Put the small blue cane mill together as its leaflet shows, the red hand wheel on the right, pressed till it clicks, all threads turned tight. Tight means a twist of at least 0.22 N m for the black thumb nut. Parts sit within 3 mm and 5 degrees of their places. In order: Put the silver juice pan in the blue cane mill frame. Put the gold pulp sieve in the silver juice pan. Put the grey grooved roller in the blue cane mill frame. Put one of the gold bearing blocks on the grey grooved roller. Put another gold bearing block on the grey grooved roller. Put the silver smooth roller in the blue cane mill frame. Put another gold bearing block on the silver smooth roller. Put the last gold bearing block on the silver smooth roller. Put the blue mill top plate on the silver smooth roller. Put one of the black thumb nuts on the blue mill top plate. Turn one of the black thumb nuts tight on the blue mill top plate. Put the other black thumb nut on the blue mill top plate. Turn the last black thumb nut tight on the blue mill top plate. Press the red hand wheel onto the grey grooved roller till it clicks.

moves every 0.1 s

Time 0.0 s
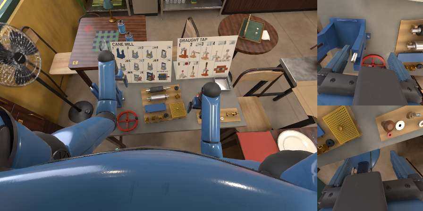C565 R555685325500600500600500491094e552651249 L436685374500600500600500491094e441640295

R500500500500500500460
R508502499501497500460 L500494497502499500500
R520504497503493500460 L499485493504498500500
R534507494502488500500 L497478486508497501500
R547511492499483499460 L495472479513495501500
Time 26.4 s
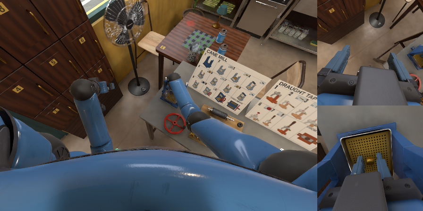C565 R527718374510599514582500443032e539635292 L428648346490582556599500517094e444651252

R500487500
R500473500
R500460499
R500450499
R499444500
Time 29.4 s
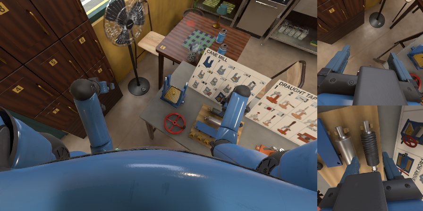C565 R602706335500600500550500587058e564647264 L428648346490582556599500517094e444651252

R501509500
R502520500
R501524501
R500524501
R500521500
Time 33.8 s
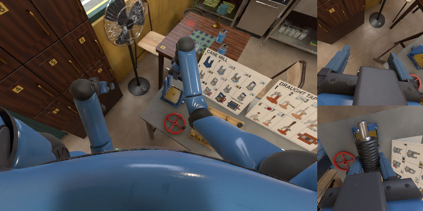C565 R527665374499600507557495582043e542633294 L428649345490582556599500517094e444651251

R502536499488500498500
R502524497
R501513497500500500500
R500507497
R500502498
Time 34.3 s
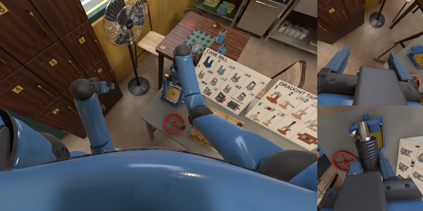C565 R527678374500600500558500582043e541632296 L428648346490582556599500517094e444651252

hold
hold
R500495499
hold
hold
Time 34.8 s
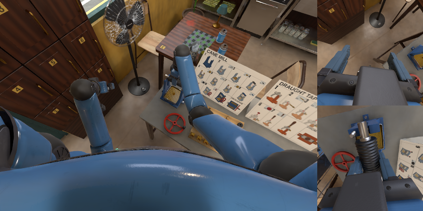C565 R527678374500600500558500582043e541632296 L428649345490582556599500517094e444651251

R499494497
R499494497
hold
hold
hold
R500497500
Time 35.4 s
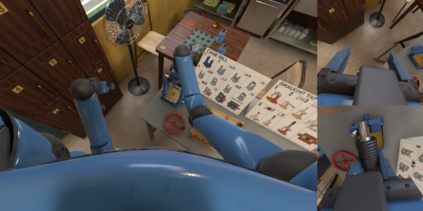C565 R527678373500600500558500582043e541632295 L428649345490582556599500517094e444651251

R500501500
R500506499
R500512498
R500517499
R500524499
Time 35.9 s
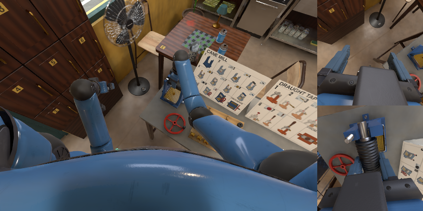C565 R527687374500600500558500582043e541633295 L428649345490582556599500517094e444651252

R500530499
R500530499
R500525499
R500516499
R500512499501500500513
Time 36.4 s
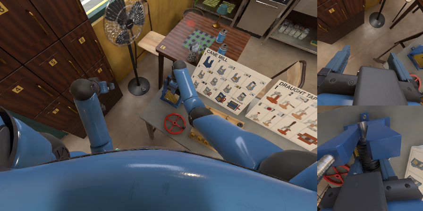C565 R527704373500600500558500582043e541632295 L428649345490582556599500517094e444651251

R500505499
hold
hold
hold
R500501499499500500500
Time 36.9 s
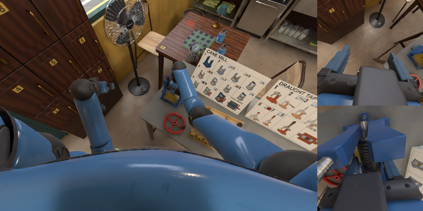C565 R527704374500600501558499582056e542632296 L428649346490582556599500517094e444651252

hold
hold
hold
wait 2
R500500500
R500501501
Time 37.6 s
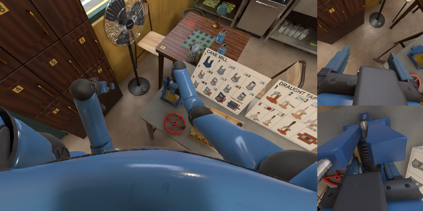C565 R527705374500600500558500582056e541632297 L428648346490582556599500517094e444651252

hold
hold
hold
R500487500
R500472500
R500457500
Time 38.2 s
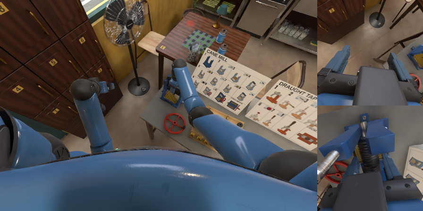C565 R527699374500600500558500582056e542632296 L428648346490582556599500517094e444651252

R501446499
R502440498
R506442496501502500479
R519457487506506501500
R532475477510509502500
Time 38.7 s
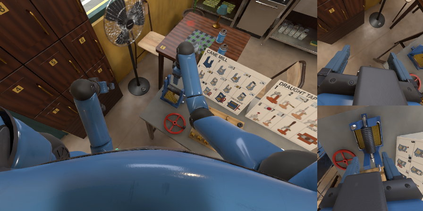C565 R531670371500600505561496579056e544635293 L428649346490582556599500517094e444651252

R541495470508512502500
R546512467503514501500
R548521466498514500500
R548523467496514500500
R547524467495514500500
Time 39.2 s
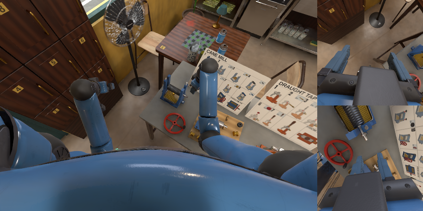C565 R553674355500599511577493563035e553646273 L428648346490582556599500517094e444651252

R547523467494514500500
R547523466494514500500
R547522466494514500500
R548522466496514500500
R548523466499514500500
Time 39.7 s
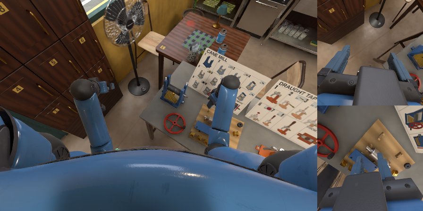C565 R582688334500600501592500538035e558649260 L428648346490582556599500517094e444651252

R547523466499514499500
R547523466499514499500
R547523467500514499500
R547523467500514499500
R546522468500514499500
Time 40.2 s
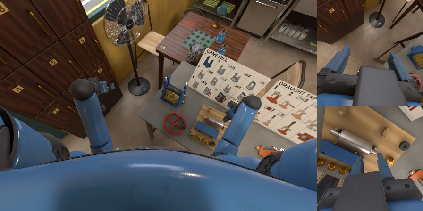C565 R605700317500600500599500514035e560650251 L428648346490582556599500517094e444651252

R543520470500513499500
R535516476500510499500
R525511483500507499500
R514506491500504499500
hold
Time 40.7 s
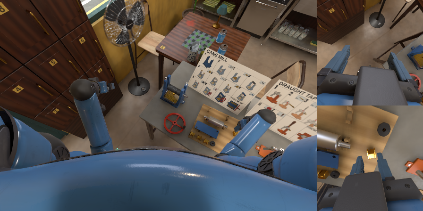C565 R623709303500600501600500495035e563650251 L428648346490582556599500517094e444651252

hold
hold
hold
R501507500
R501515500
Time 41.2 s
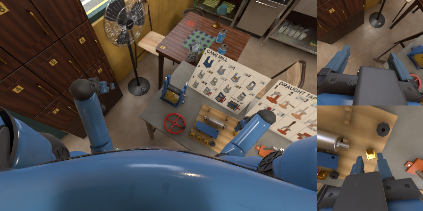C565 R624709303500600500600500495035e563650251 L428648346490582556599500517094e444651252

R501518500
R500518500
R500516500
R500513500
R500507500
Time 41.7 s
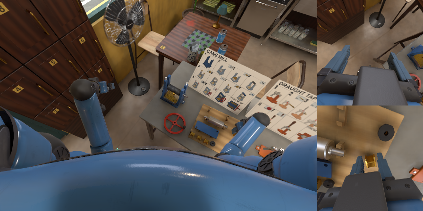C565 R624720303500600500600500495035e564650251 L428648346490582556599500517094e444651252

R500502500500500500500
hold
R500499499500500500465
hold
hold
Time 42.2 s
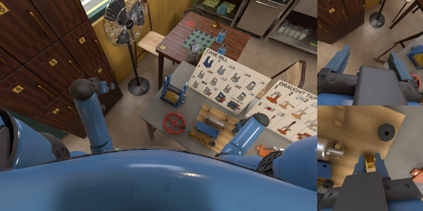C565 R624720303500600500600500495025e564650251 L428648346490582556599500517094e444651252

hold
hold
hold
R498488502
R493476505500501500500
R481470514500503500500
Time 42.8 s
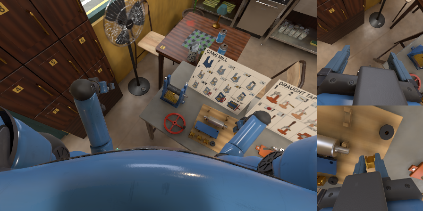C565 R621713304500600500600500493025e562650251 L428648346490582556599500517094e444651252

R468470523499505500500
R460471529499505500500
R456473532500506501500
R456475533501507501500
R456475533501507501500
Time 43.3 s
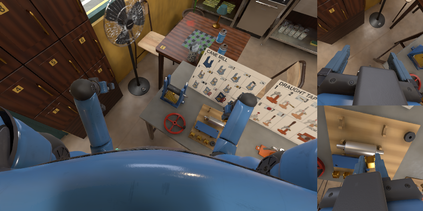C565 R599698321501600500598499482025e559650252 L428648346490582556599500517094e444651252

R456474533500506501500
R456474533500506500500
R455474534501507500500
R455474533502507501500
R455474533505506501500
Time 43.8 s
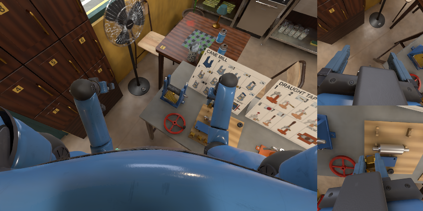C565 R575684340501600502595500470025e557648263 L428648346490582556599500517094e444651252

R455474533507506500500
R456474533507506501500
R456473533507506502500
R455473533506507502500
R455474533505507503500
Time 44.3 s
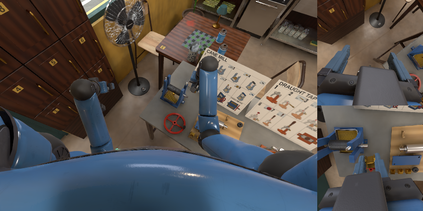C565 R550670359500599514591505458025e552645276 L428648346490582556599500517094e444651252

R456474533504506503500
R456474533503506503500
R456474533501506503500
R456475532499506503500
R458481531494506501500
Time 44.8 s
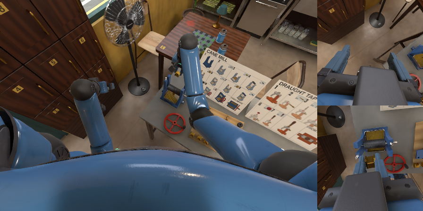C565 R528657376498599516585510449025e542633295 L428648346490582556599500517094e444651252

R460488529489505499500
R471509521489504499500
R485534511492502499500
R496541503496501499500
R501533500
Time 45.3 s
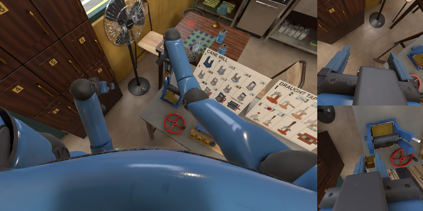C565 R515668385501600499582499442025e535619309 L428649345490582556599500517094e444651252

R502523499
R501515499
R500508499
R500503499
hold
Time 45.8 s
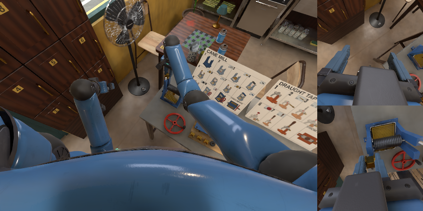C565 R515674385500600500582500442025e535620308 L428648346490582556599500517094e444651252

hold
R500505499
R500510499
R500510500
R500509500
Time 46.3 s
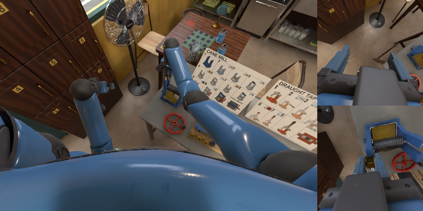C565 R515678386500600500582500442025e535620308 L428648346490582556599500517094e444651252

R500505500
hold
hold
R500511499
R500523499
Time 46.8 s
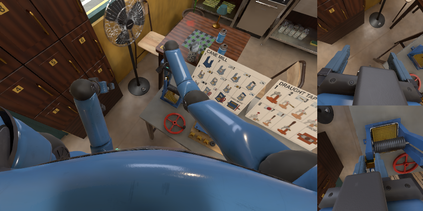C565 R516683385500600500582499442025e535620308 L428648346490582556599500517094e444651252

R500529500
R500530500500499501500
R500524500
R500515500500500500510
R500506500500500500509
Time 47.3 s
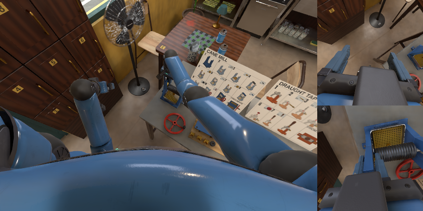C565 R516696386500600500582500443025e534616311 L428648346490582556599500517094e444651252

hold
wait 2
R500500500
hold
hold
R500487499
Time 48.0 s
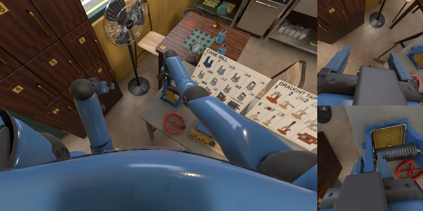C565 R516696386500600500582500443034e534616311 L428648346490582556599500517094e444651252

R500473500
R500458500
R501448498
R504446490501500499500
R509454479
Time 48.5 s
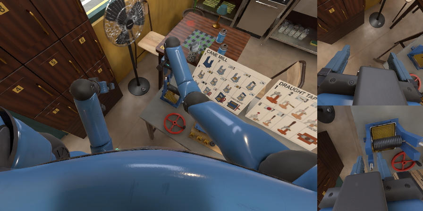C565 R516673384500600501582500443034e535622306 L428648346490582556599500517094e444651252

R516479464502499499500
R523506453503499498500
R525522449502499497500
R524528449502498498500
R523530450502499498500
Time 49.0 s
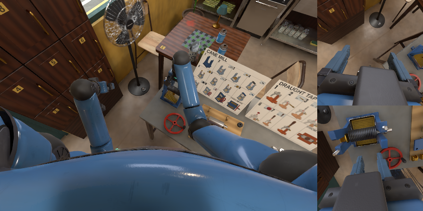C565 R527675360503600507584501445034e542641282 L428648346490582556599500517094e444651252

R523529451502499497500
R522529451503499497500
R522529451503499498500
R523529451503498498500
R523528452503498498500
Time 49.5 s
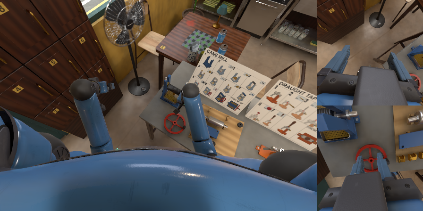C565 R539691332507599513585501447034e550651248 L428648346490582556599500517094e444651252

R522528452503499498500
R522528452503499498500
R521527454503499498500
R519524458502499498500
R514518468502499498500
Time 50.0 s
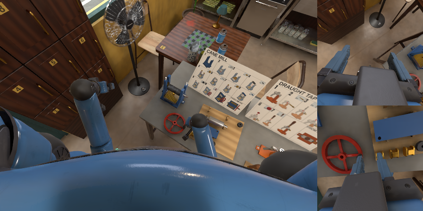C565 R549705308510598518586501449034e555648216 L428648346490582556599500517094e444651252

R509512479
R505506490
hold
hold
hold
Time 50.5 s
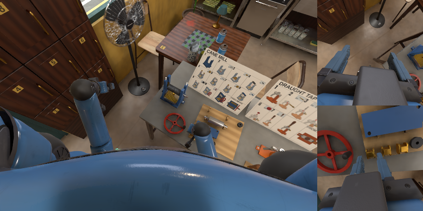C565 R553709300511598519586500450034e555646210 L428648346490582556599500517094e444651252

R500507500
R500515500
R500518501501501500500
R500519501
R500516500
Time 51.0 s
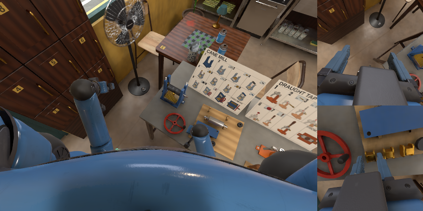C565 R553717301511597520586500449034e555646211 L428648346490582556599500517094e444651252

R500512499
R500507499
hold
hold
R500500500500500500467
hold
